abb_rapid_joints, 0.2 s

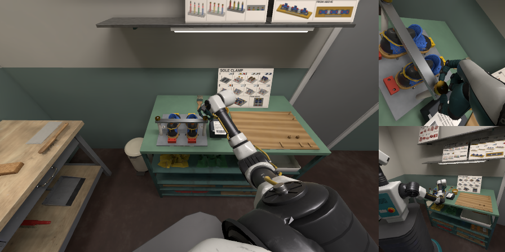R joints 25 33 88 33 -76 -1, 544 -435 155, 0 1 -100, 100 -1 0, 11, tips 8 29 108, 26 66 109, 7 44 70, -10 42 62, -21 41 55. Torso joints 455. Base. Head -30 45. Camera 61 -46 710, 61 -35 -71, -50 -87 0
MoveAbsJ [24.6,33.3,88.1,33.5,-76.2,-0.7], vmax, fine, tool0;
g_MoveTo 11.0;
Set_thumb [8.0,29.1,107.7];
Set_index [26.4,65.7,108.7];
Set_middle [6.6,44.5,69.8];
Set_ring [-10.0,42.1,61.8];
Set_little [-21.3,40.9,55.5];
Set_torso [454.6];
Set_base [0.0,0.0,0.0];
Set_head [-30.0,44.9];

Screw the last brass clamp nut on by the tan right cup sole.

MoveAbsJ [24.6,33.1,88.0,33.3,-76.1,-0.7], vmax, fine, tool0;
g_MoveTo 0.0;
Set_thumb [16.5,34.5,104.2];
Set_index [20.4,58.2,104.7];
Set_middle [6.6,44.5,69.4];
Set_ring [-10.1,42.0,61.9];
Set_little [-21.2,41.0,55.1];
Set_base [-0.1,-0.1,0.0];
Set_head [-29.9,44.9];
